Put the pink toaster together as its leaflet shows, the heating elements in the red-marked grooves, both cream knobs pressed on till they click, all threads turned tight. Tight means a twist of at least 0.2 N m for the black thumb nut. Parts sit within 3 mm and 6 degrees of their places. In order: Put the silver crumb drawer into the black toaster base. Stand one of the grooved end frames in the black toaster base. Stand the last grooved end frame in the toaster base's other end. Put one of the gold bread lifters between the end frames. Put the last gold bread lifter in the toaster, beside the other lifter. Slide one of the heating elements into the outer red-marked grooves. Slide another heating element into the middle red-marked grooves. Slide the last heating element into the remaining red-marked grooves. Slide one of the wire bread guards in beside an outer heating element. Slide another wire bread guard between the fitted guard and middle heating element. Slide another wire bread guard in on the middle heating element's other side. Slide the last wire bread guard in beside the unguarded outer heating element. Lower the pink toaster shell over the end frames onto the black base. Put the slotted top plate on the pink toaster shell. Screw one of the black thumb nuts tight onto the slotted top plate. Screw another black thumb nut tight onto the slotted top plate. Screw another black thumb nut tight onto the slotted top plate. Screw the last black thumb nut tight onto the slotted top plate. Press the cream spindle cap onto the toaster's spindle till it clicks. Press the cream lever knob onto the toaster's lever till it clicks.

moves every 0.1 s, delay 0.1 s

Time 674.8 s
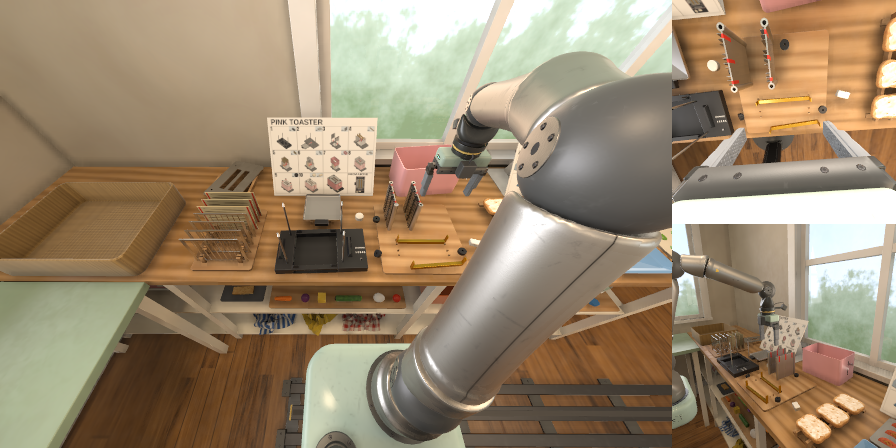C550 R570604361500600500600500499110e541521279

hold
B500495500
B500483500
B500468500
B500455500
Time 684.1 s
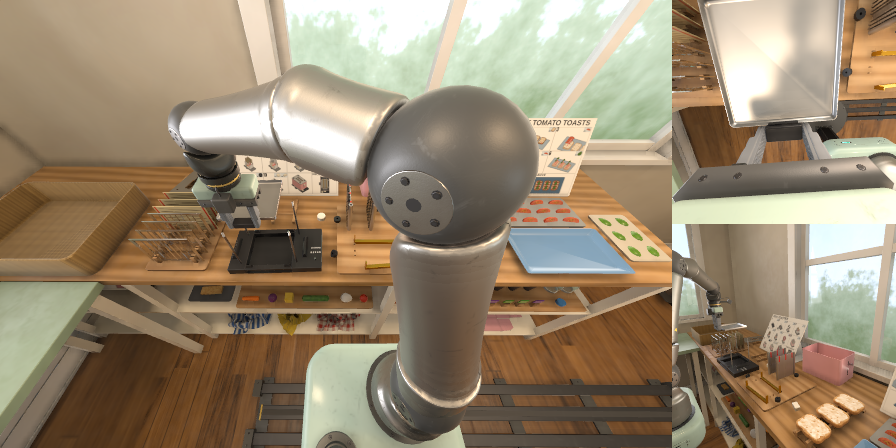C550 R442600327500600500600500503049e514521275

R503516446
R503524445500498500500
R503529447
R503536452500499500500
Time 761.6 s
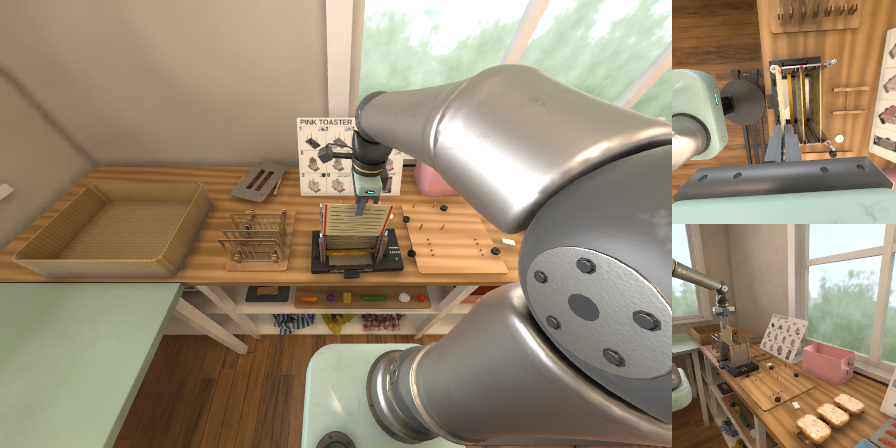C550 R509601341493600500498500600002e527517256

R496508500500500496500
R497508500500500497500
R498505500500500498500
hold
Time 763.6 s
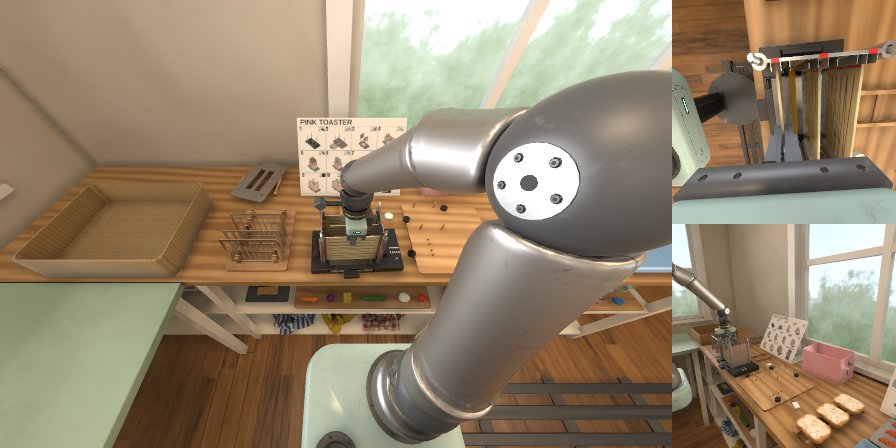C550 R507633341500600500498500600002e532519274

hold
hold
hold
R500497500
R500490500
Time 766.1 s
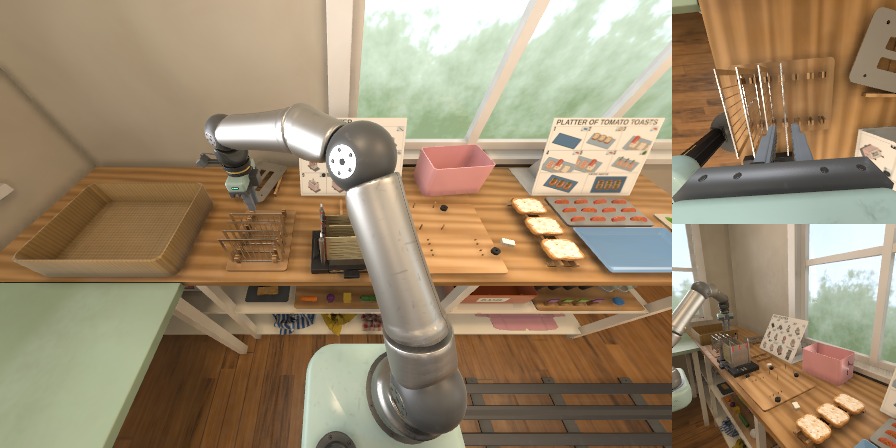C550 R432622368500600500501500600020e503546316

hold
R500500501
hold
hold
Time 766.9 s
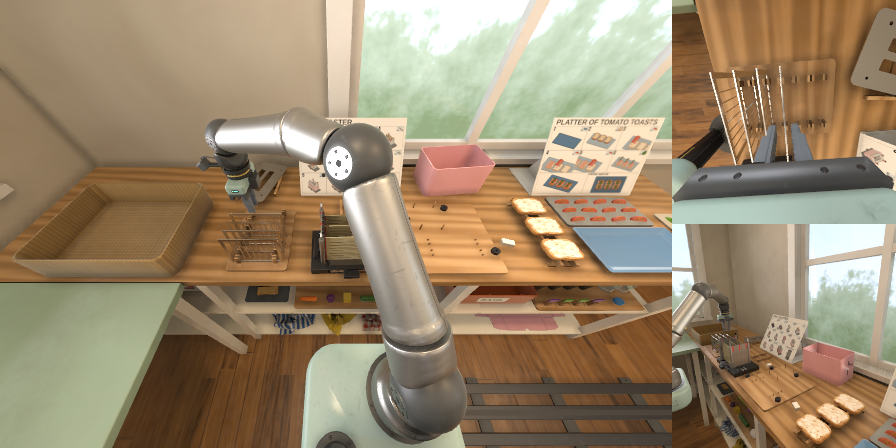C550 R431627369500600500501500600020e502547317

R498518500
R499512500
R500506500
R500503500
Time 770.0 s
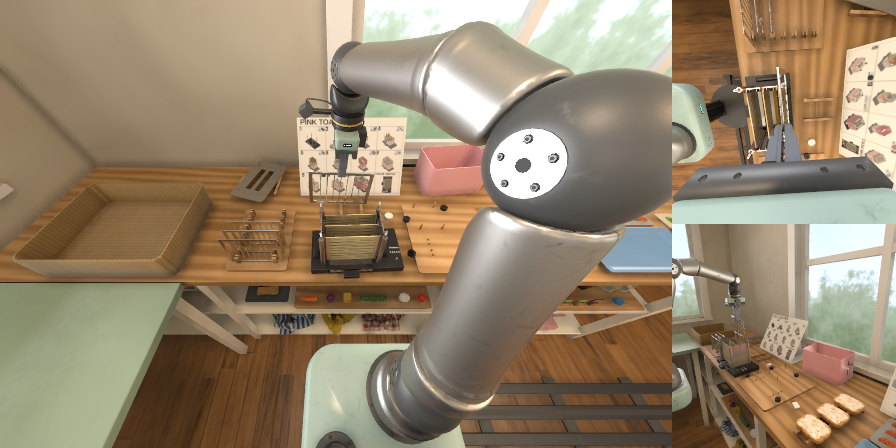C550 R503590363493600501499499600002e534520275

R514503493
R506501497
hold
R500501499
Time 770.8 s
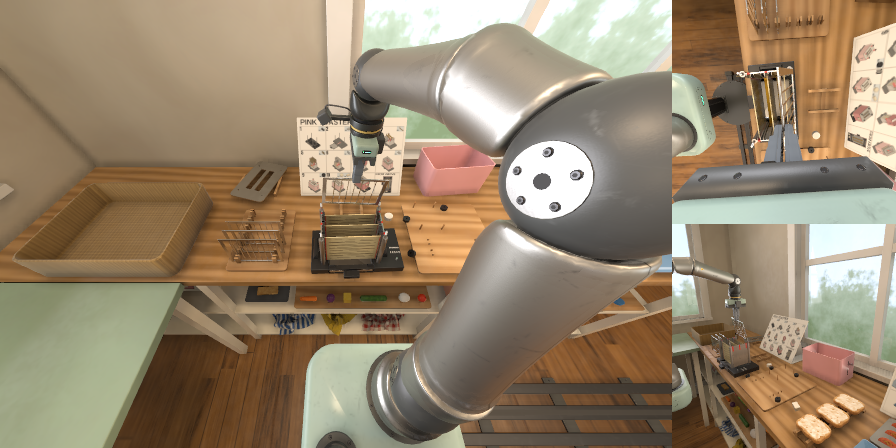C550 R509591360493600500498500600003e534519274

R500499499489498499500
R501499499487498499500
R501500499489499499500
R500500499492499499500
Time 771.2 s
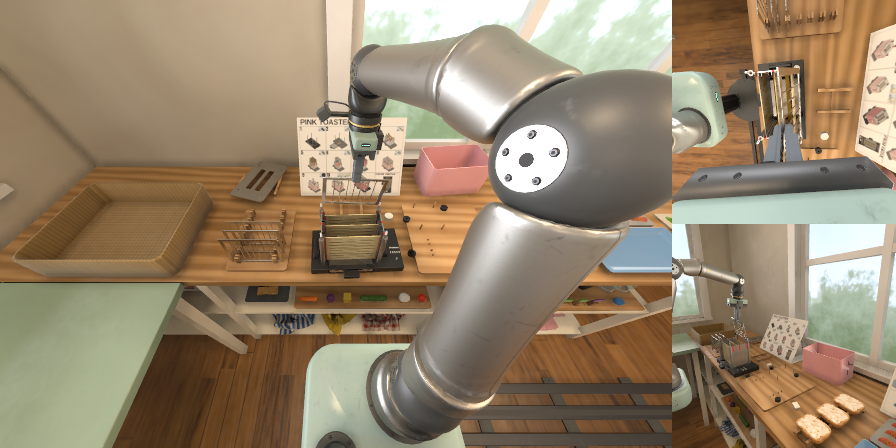C550 R509591360494599485497515599004e537522284

hold
R500500499498499500500
hold
hold
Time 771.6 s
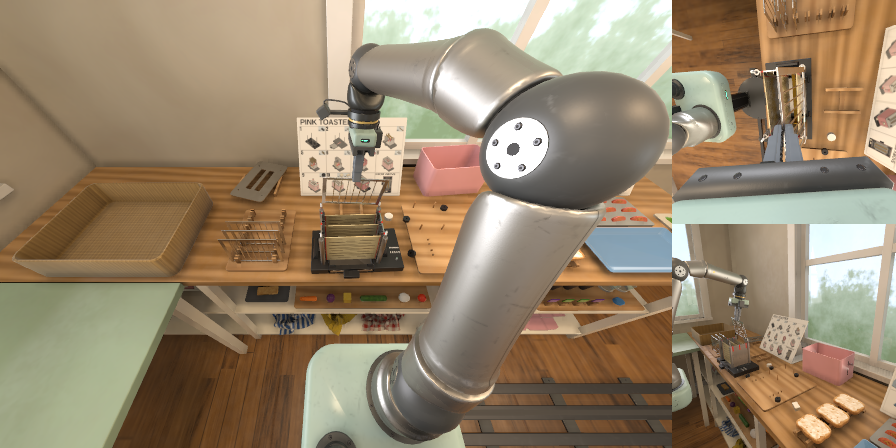C550 R509591360495598480497520598004e538523286

R500500503502499500500
R500500507505499501500
R500500510508500501500
R500500512510500501500
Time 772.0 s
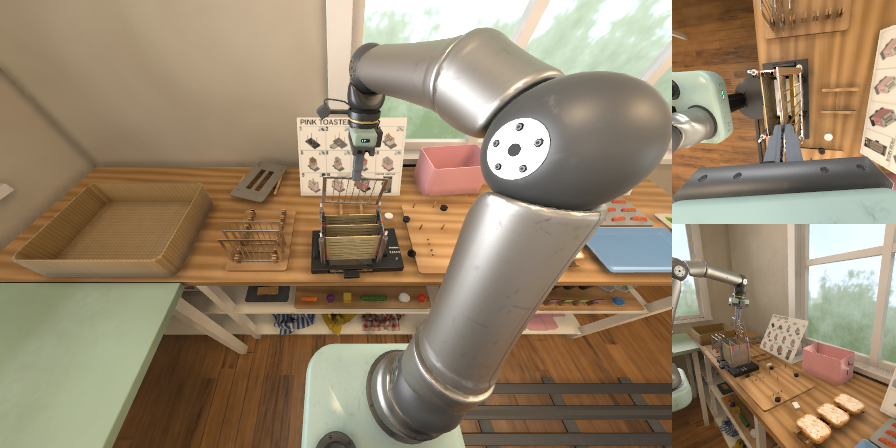C550 R509591362494599485497515599003e537522284

R500498511510500500500
R499495509508500500500
R499489504505500501500
R500485499
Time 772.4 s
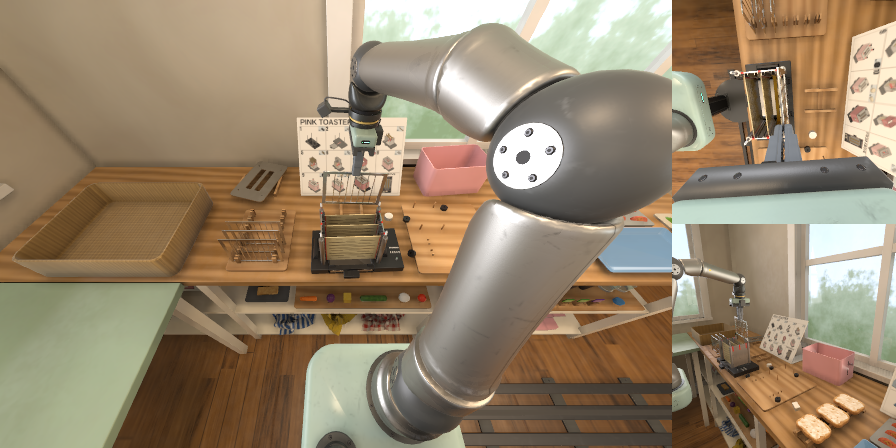C550 R509589366494600499497501600002e536521280

R501489491
R501495484
R501498485
R501499490
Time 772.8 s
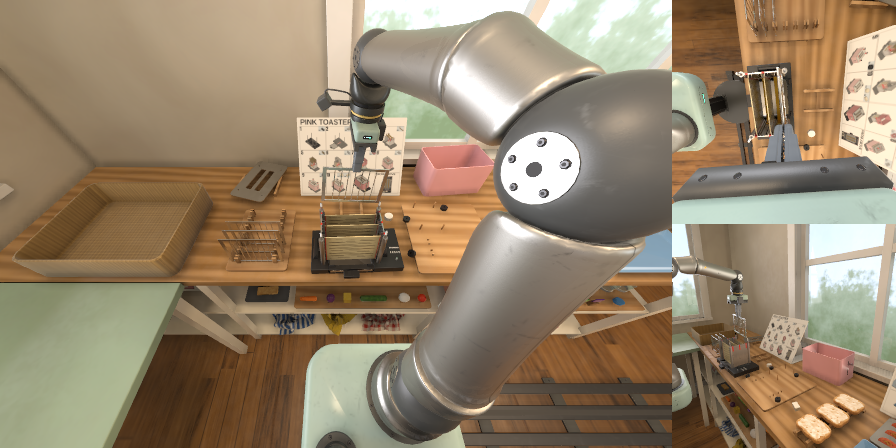C550 R509585362493600500497500600002e534519274

R500500495
hold
hold
hold
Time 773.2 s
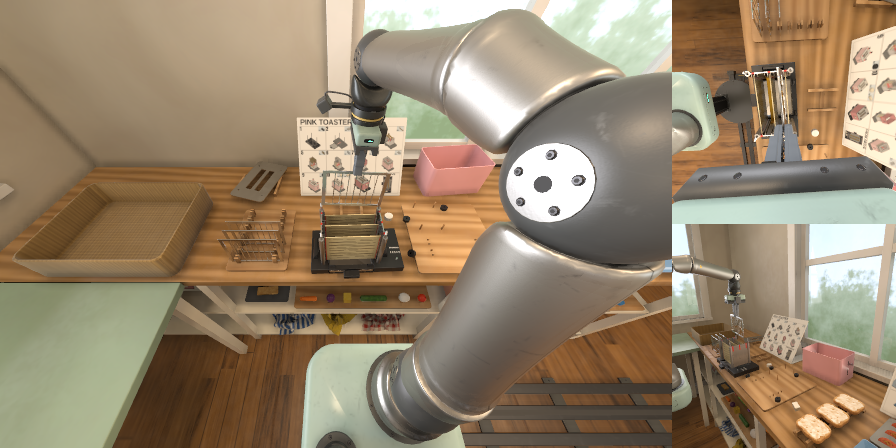C550 R509585360493600500497500600002e533519272

R500514499
R500527499500500499500
R500524500
R500514500
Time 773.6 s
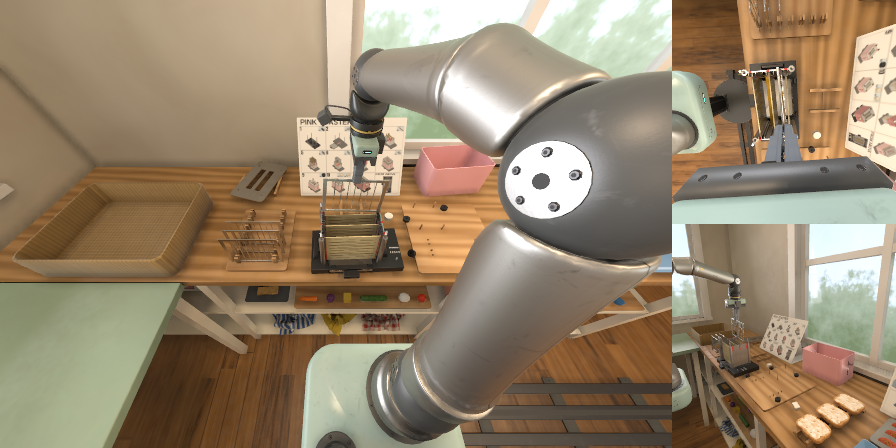C550 R509594360494600499497501600002e534519273

R501508500500501500500
R502506500
R500506500500500498500
R497507500500500496500
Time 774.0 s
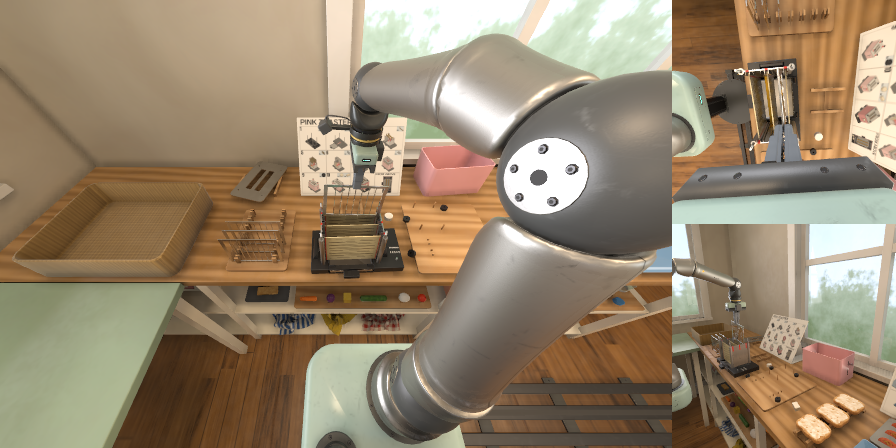C550 R509597360495600499498501600002e534520274

R496508500500500496500
R496508500500500497500
R497505500500500498500
hold
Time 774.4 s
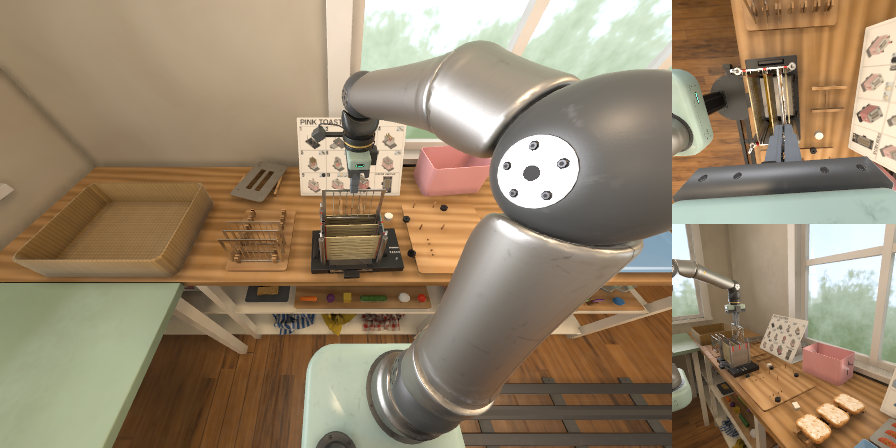C550 R507600360500600499498501600002e534520276

hold
R500505499
R500513499
R500524500
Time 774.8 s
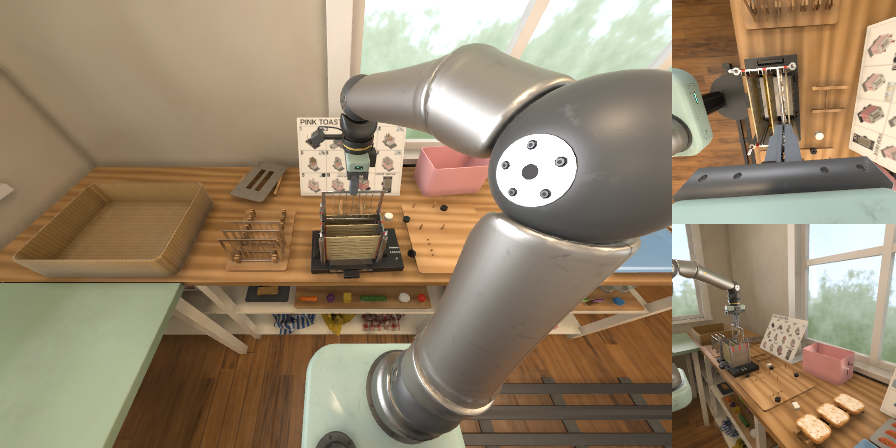C550 R507603360500600499498501600002e534520277

R500533500
R500538500
R500537499
R499530499500500499500
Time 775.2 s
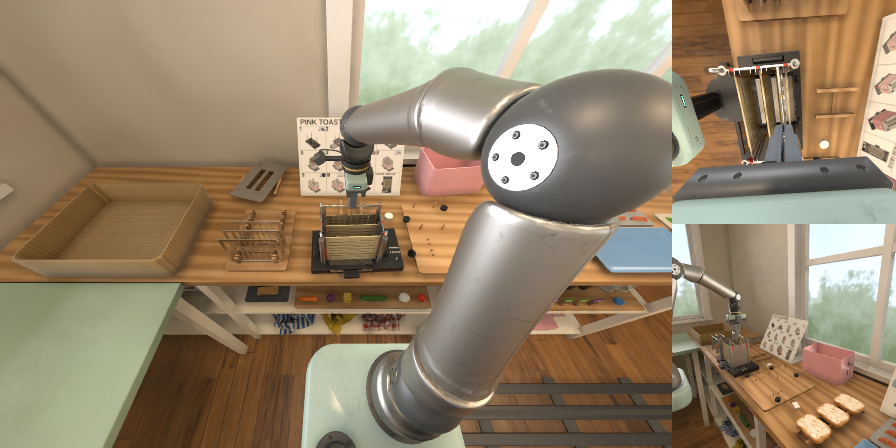C550 R507618360500600499498501600002e536522283

R499523499
R500516499
R501510499
hold
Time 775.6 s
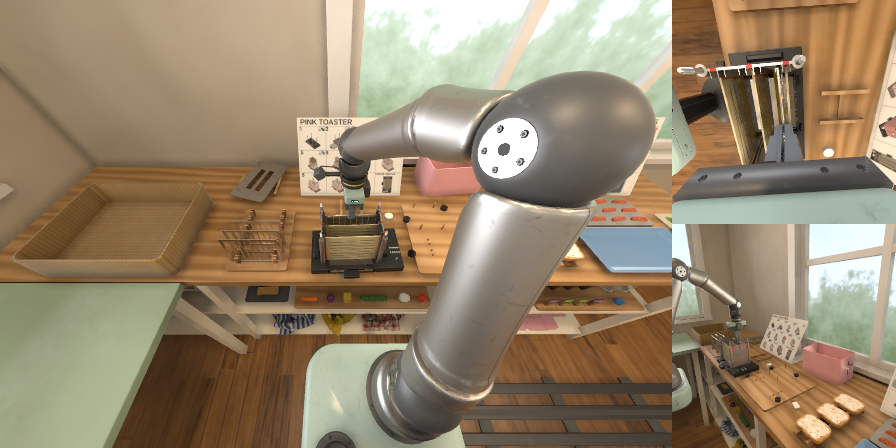C550 R507626360501600500498500600002e536523287

R500501499
hold
hold
R500501499500500500511
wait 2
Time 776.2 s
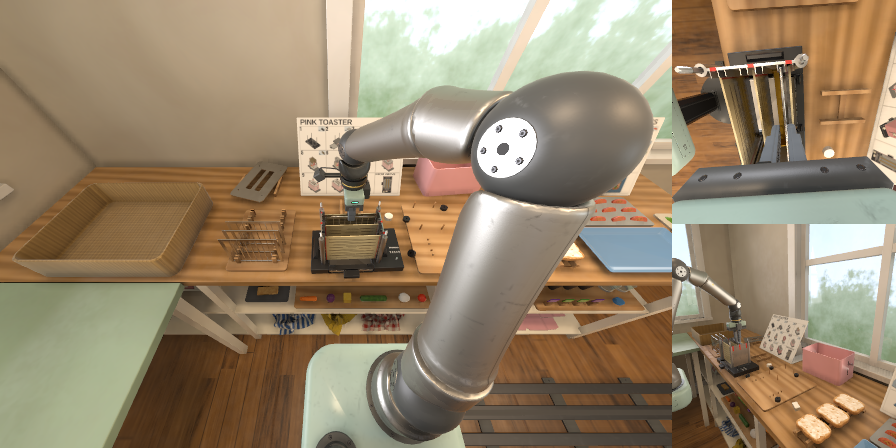C550 R507626360501600500498500600013e536523286

R501501501499500500500
R501497500
R500491500
R496480499
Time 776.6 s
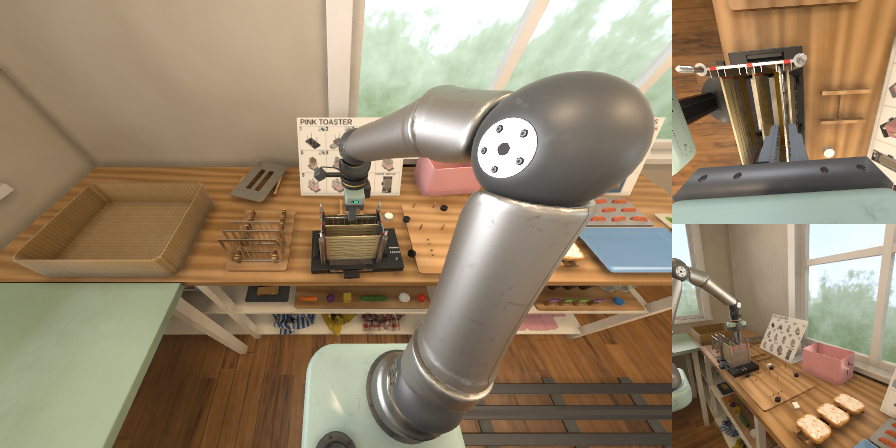C550 R507625359501600499498501600013e536523286

R491470498
R480472494500500500507
R465482489
R452494487
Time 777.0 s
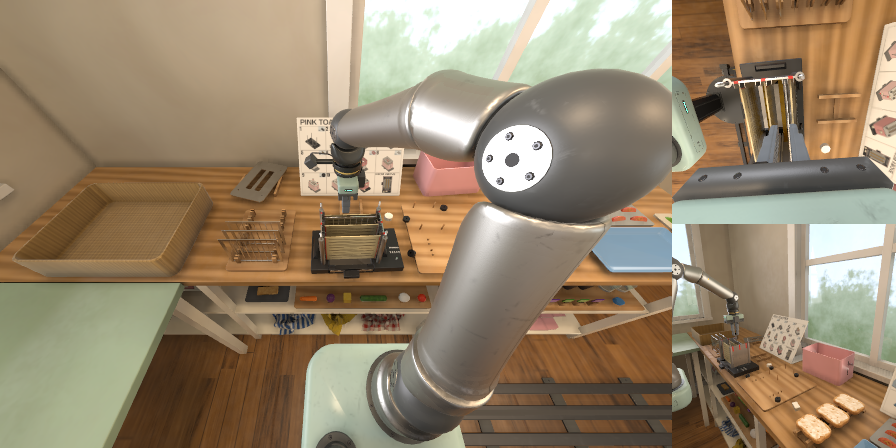C550 R498614357501600499498501600020e533521281

R444503487
R441508490500501500500e490508524
R440509495
R439509499
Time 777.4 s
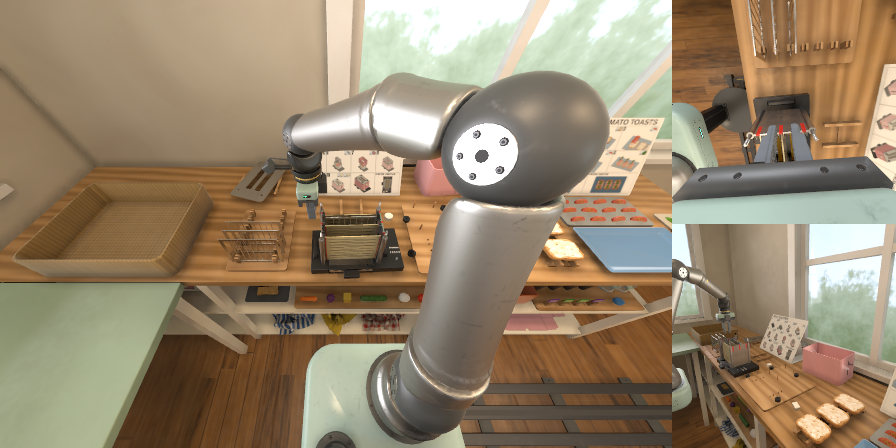C550 R472616353501600499499501600020e528525290

R438509503
R441508506500501501500
R445508509
R451507510
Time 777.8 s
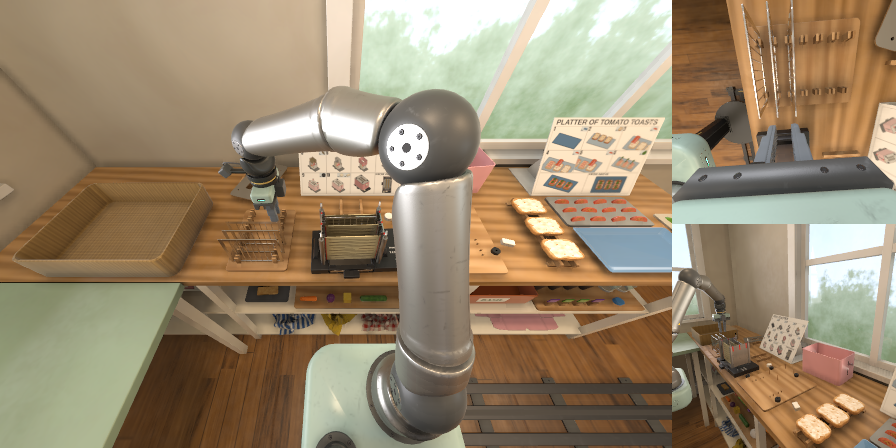C550 R446620356501600499500501600020e515534305

R460506510
R472504508
R482503505
R491502503
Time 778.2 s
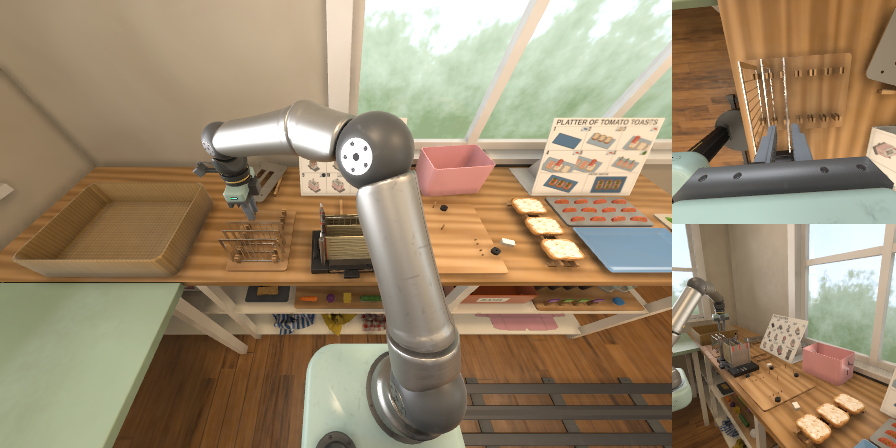C550 R433622359500600499500501600020e506541312

R497501501
hold
hold
R499505500500501500500
R498511501
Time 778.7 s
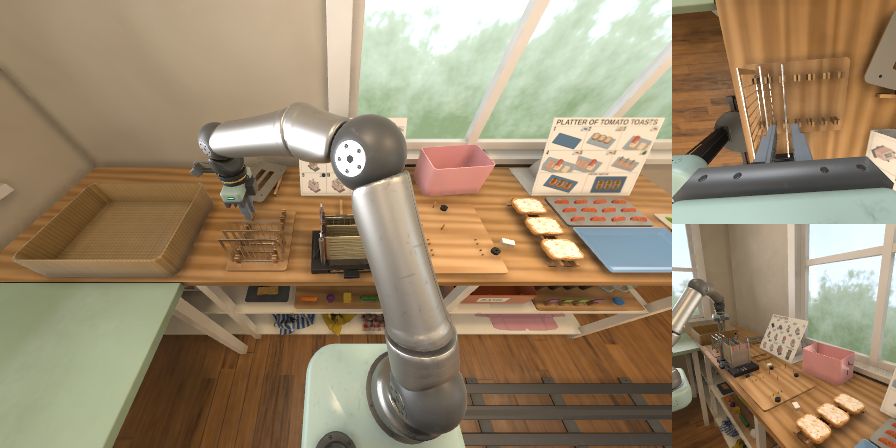C550 R432622360500600499500501600020e505542312

R496518502501501500500
R496521501
R498518501
R500512501
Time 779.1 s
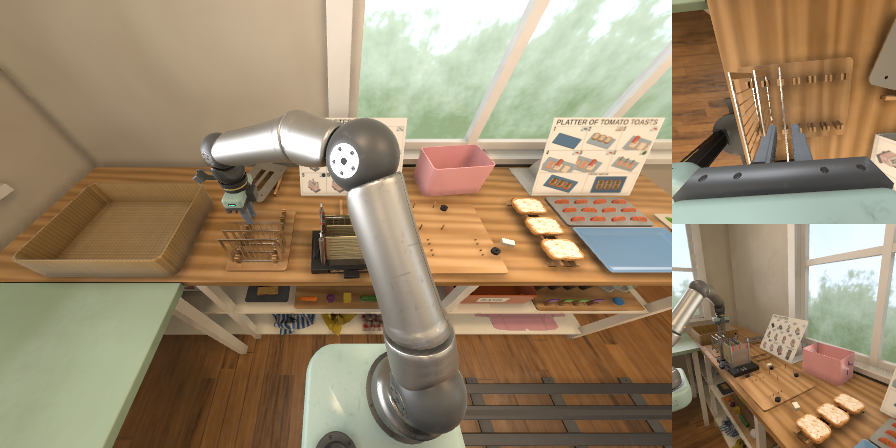C550 R431630360500600500502500600020e503544315

R500506500
R500503500
hold
hold
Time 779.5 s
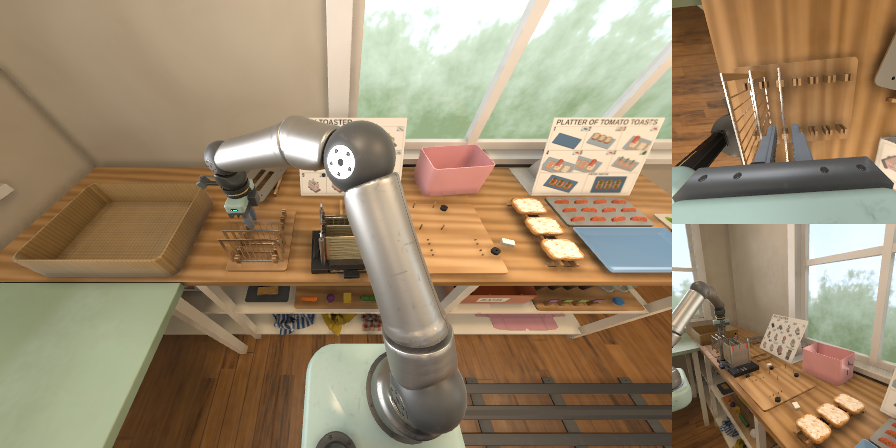C550 R431633360500600500502500600020e503545315

R500500500500500500480
hold
R500501500
hold
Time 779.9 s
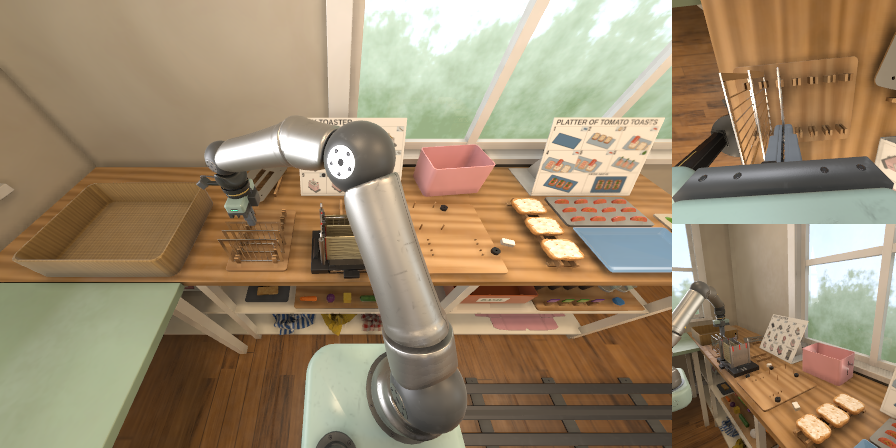C550 R431633361500600500502500600002e503545315

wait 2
R500493500
R500484500
R501467500
R503454500
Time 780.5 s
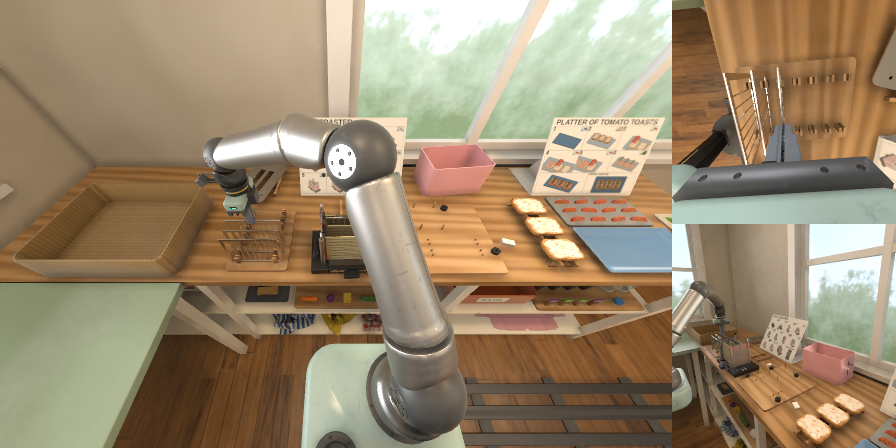C550 R431628360500600500502500600002e504543313

R510445500
R518442498
R530446497500500501500
R540453497
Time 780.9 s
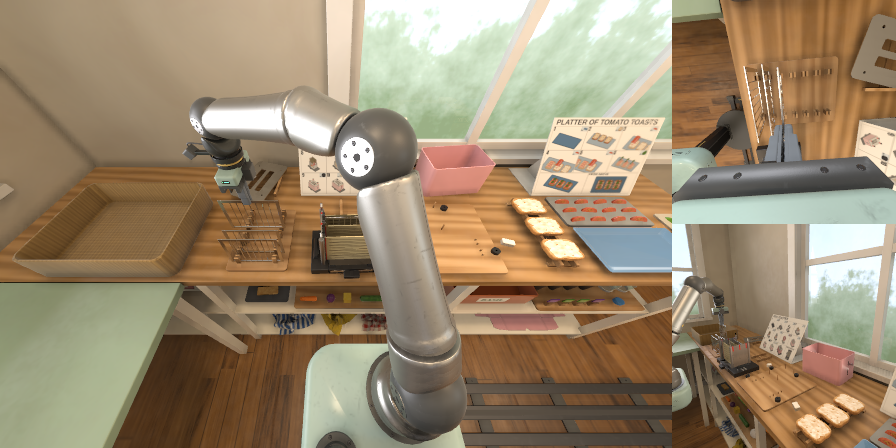C550 R437604360500600501501499600002e511534305

R550462497499499501500
R555471496499499501500
R560481496499499501500
R561489496500499501500
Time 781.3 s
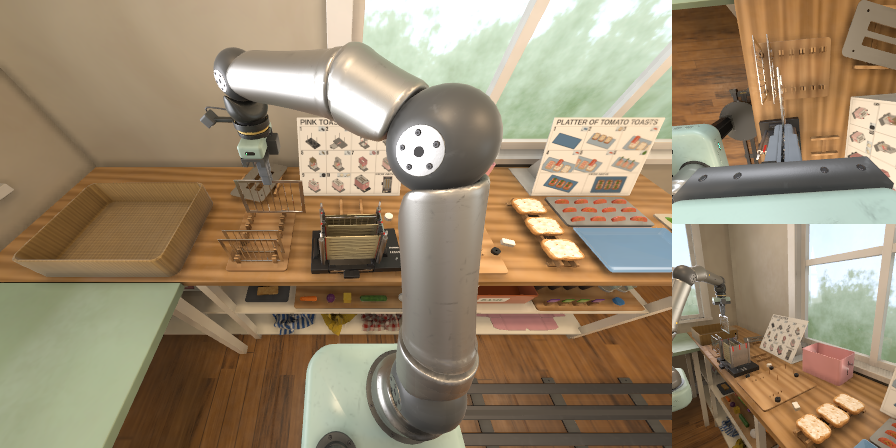C550 R459588358497600500501500600002e524525290

R563496496500499501500
R563501495500499501500
R561506496499499501500
R557508496499500501500
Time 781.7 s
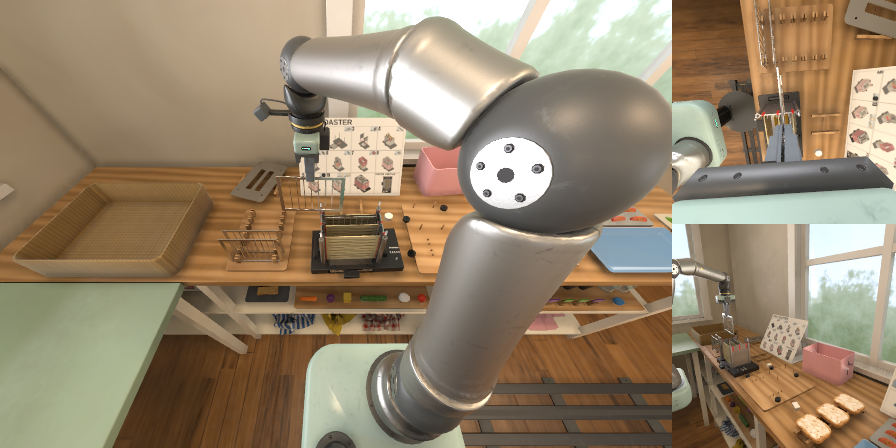C550 R487587356495600500499500600002e530519273

R548509497500500501500
R537508498
R525506499500500500500
R515504499
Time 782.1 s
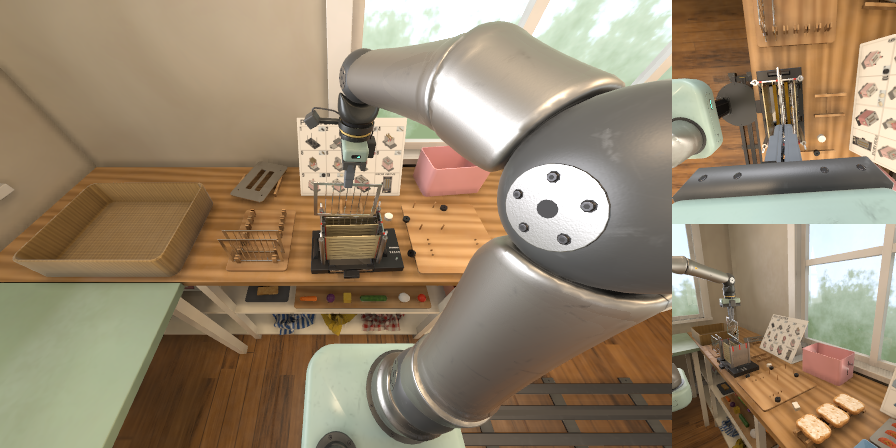C550 R506591354493600500499500600002e531518267

R507502499
hold
hold
hold
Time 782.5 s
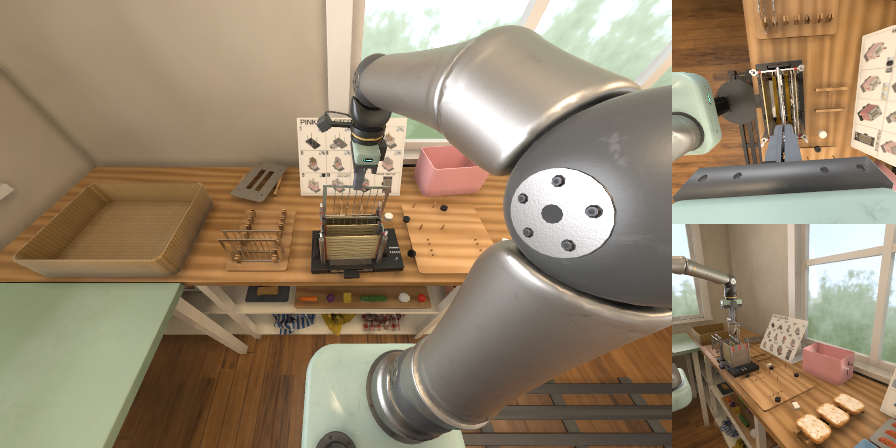C550 R509592354494600500499500600002e531518266

R500502500500499500500
R500504501
R500507501
R500509500
R501508500
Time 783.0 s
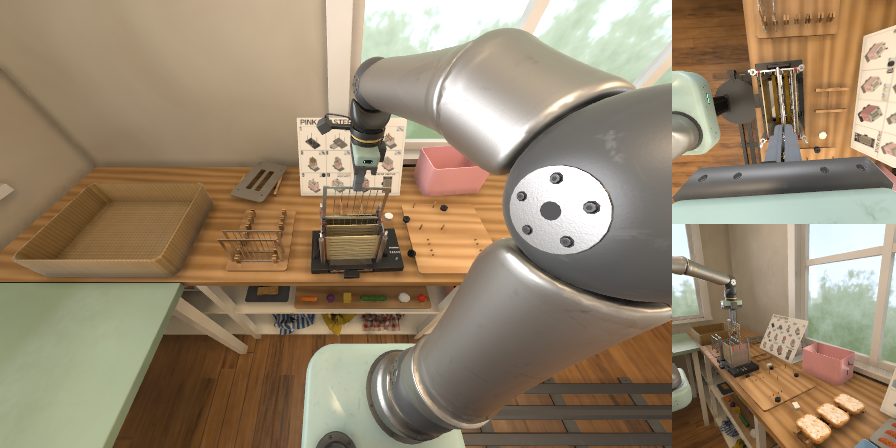C550 R509594354494600500498500600002e531518267

R502506500
R500507500500500499500
R497508500500500497500
R495509500500500496500
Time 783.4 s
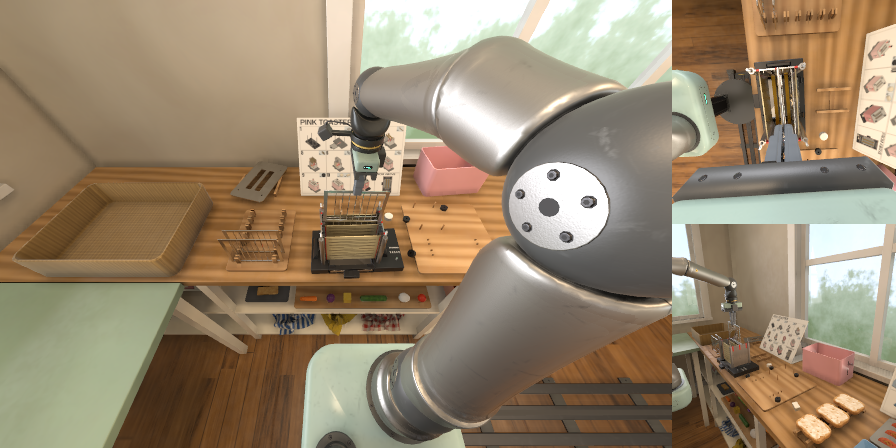C550 R509597354495600500498500600002e531518268

R496508500500500496500
hold
R499501500
hold
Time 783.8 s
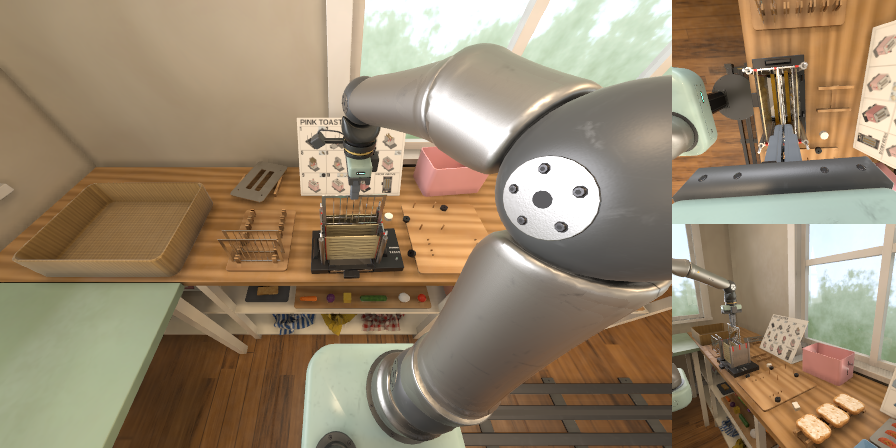C550 R507600354499600500498500600002e531519270

hold
R500505500
R500513500
R500524500
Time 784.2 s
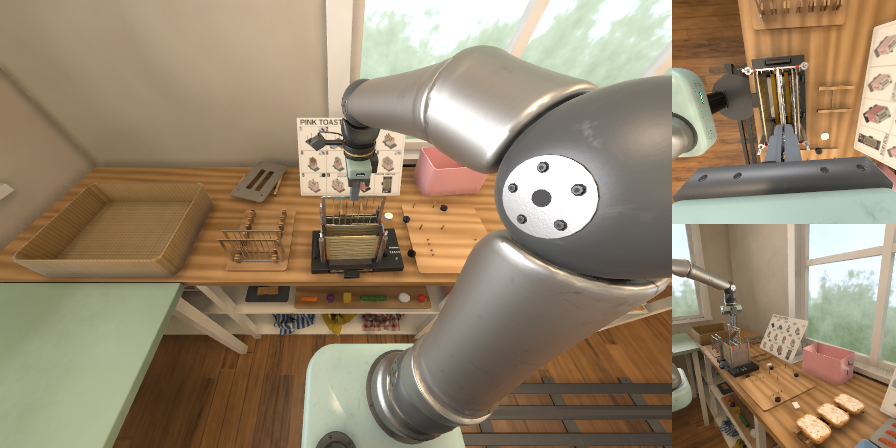C550 R507603354499600500498500600002e531519270

R500533499
R500537500500500499500
R499537500
R499531500e507504515
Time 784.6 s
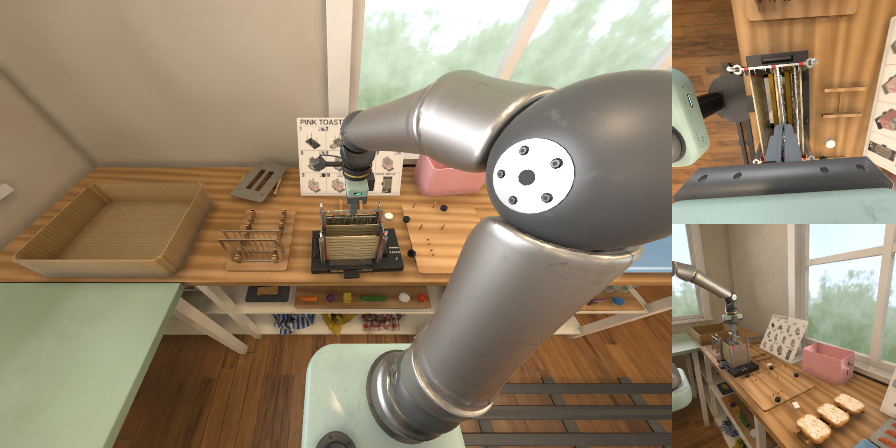C550 R507618354500600500498500600002e533520277

R500523499
R501515500
R499510500
hold
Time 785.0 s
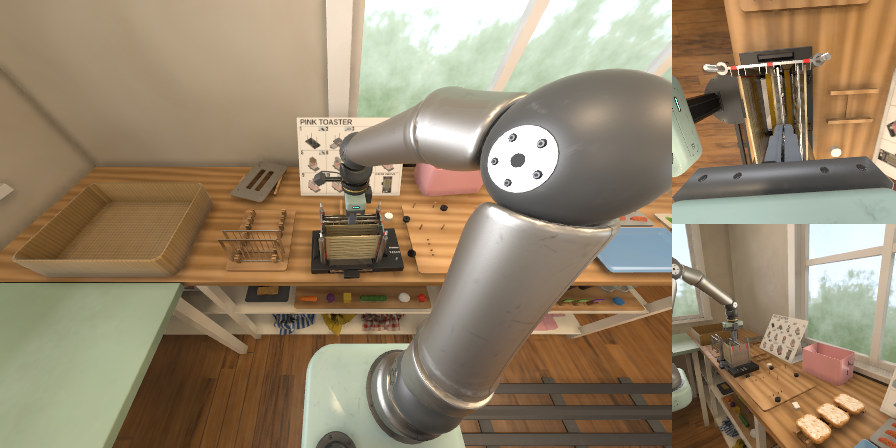C550 R507626354500600500498500600002e535521281

hold
R500500500
hold
R500500500500500500511
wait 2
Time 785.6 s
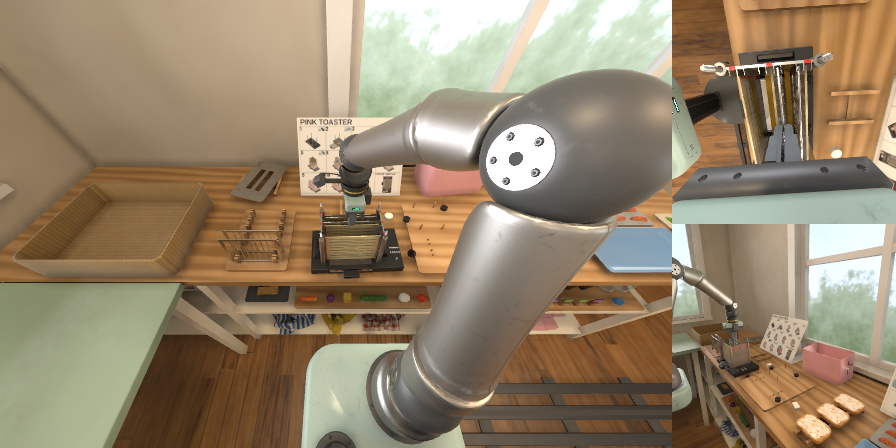C550 R507626354500600500498500600013e535521281

hold
R500499500
R500494500
R499488500
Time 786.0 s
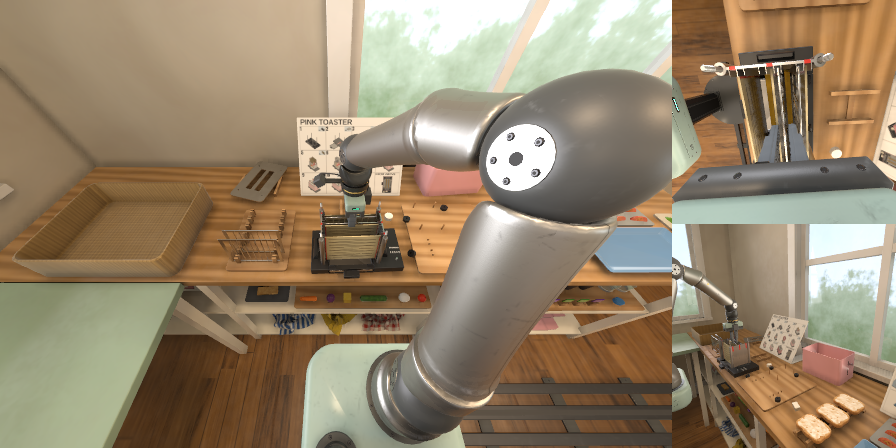C550 R507626354500600500498500600013e535521281

R492483500
R482482499500500500507
R468489498
R455498498
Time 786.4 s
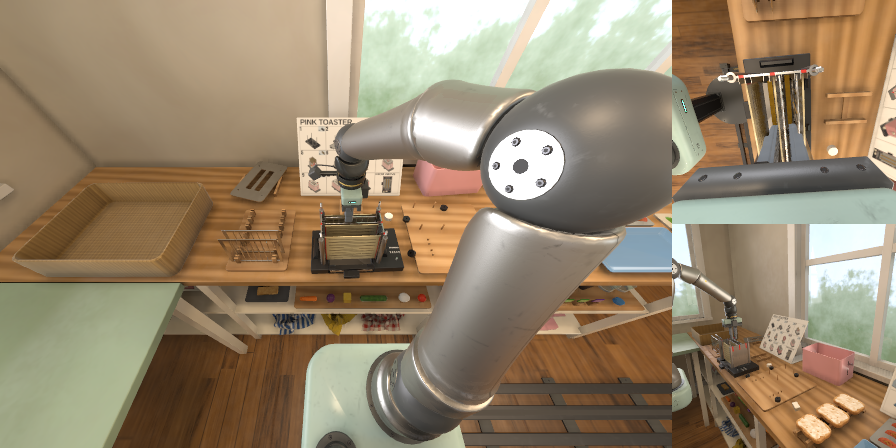C550 R501619354500600500498500600020e533521279

R446503498500501500500
R442503498
R441502498
R441502498
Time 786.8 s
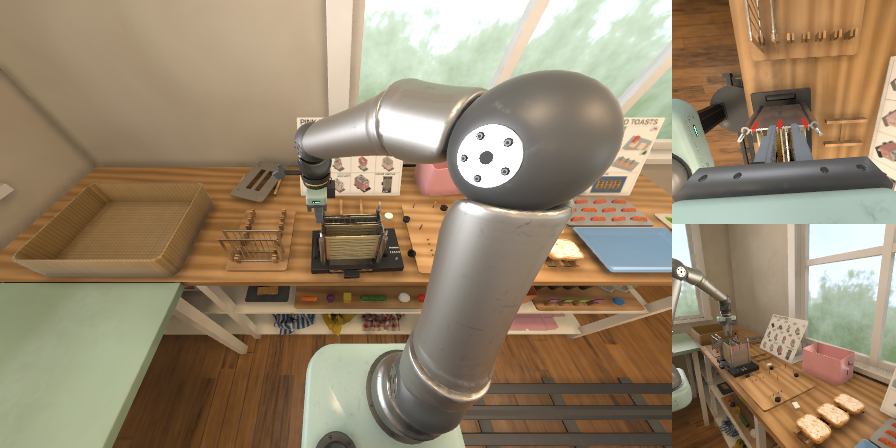C550 R477619353500600500499500600020e527524290

R441503497500501500500
R442503497
R444503497
R448502497
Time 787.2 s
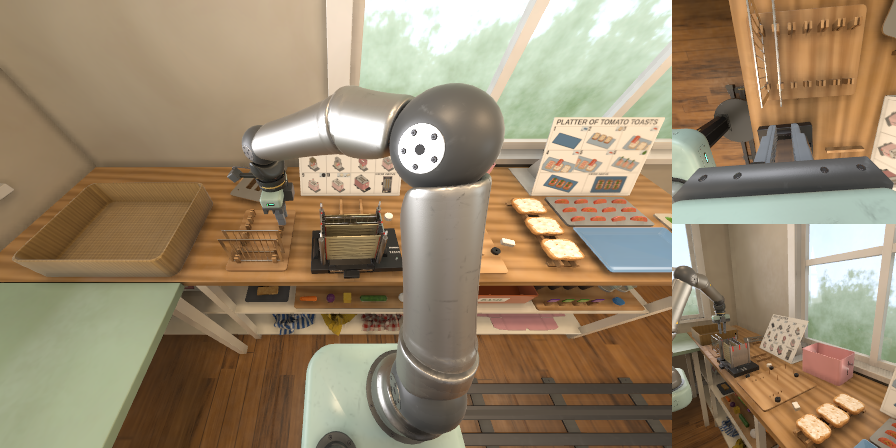C550 R451621352501600500500500600020e516531301

R457502498
R467502499500501501500
R478501499
R487501499
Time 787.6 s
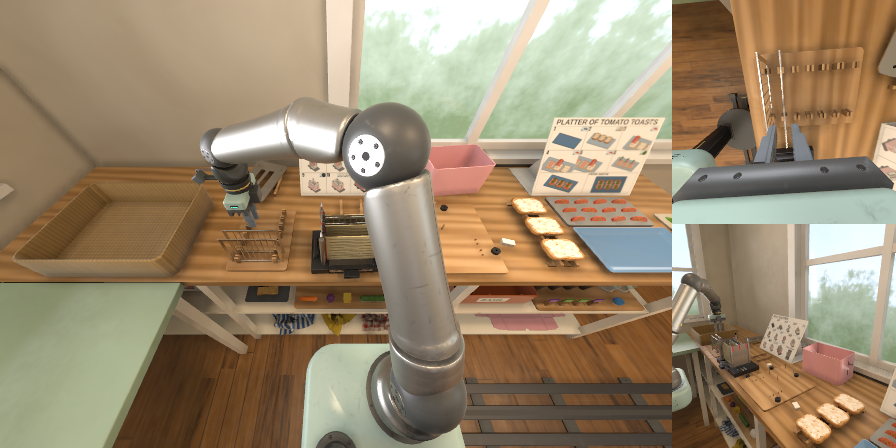C550 R434621352500600499501501600020e507537307

hold
R499500500
hold
hold
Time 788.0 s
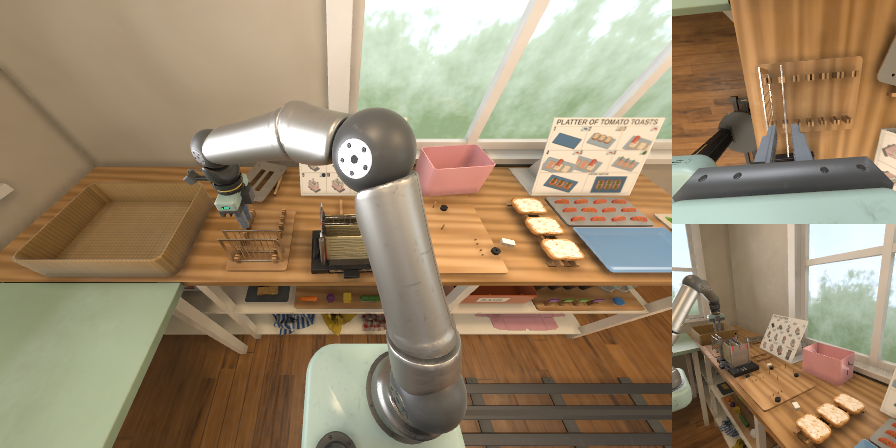C550 R432621352500600500501500600020e506537307

R499506501
R498512501
R497519501
R497522501501501500500
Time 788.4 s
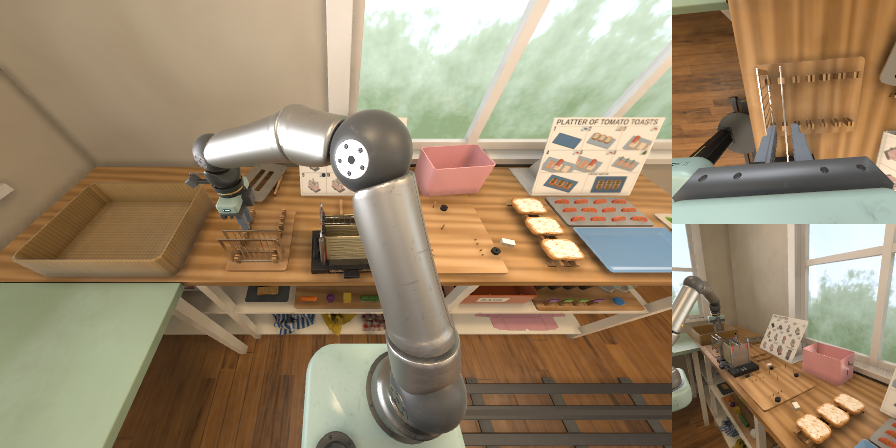C550 R431626352500600500501500600020e505539309

R498519500
R499512499
R500506500
R500503501
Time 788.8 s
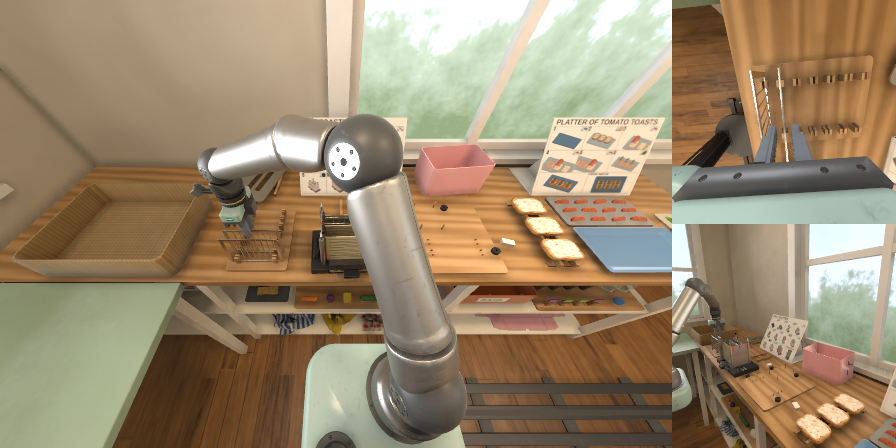C550 R430632352500600500501500600020e504541310

hold
hold
R500500500500500500480
R500501500
hold
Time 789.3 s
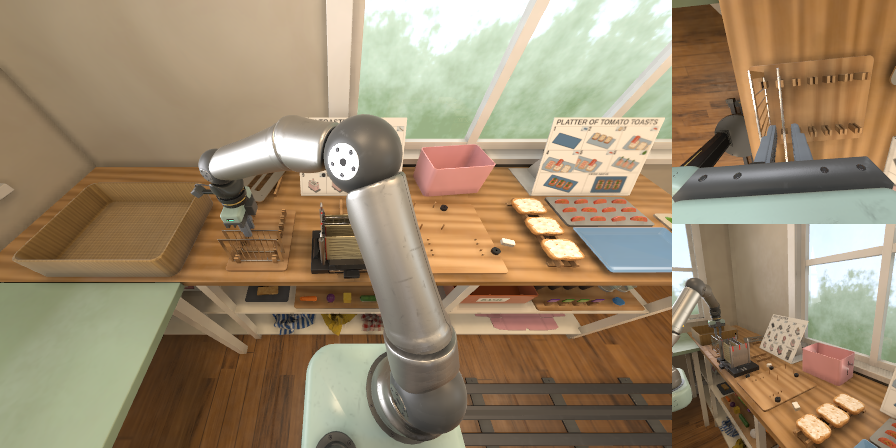C550 R430633352500600500501500600002e503541310

hold
hold
hold
R500494500
R501484500
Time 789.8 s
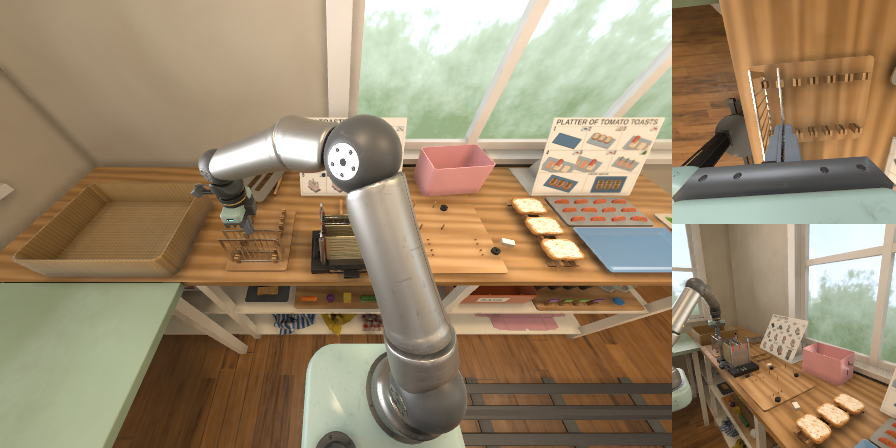C550 R431632352500600500502500600002e504540310

R501467500
R502453500
R509445500
R519442500e519483484
